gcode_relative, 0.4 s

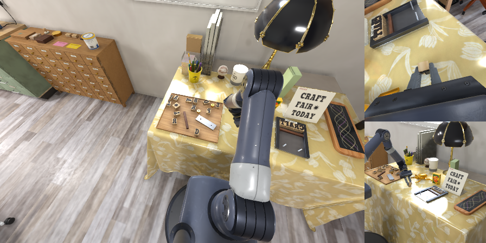R 537 -106 27, -16 -68 -71, -97 23 0, 23. Base. Camera 10 172 751, 54 15 -83, 26 -96 0

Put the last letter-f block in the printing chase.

G91 G1 X0.1 Y-1.1 Z7.5 A5.2 B-1.2 C0.0 S15.1
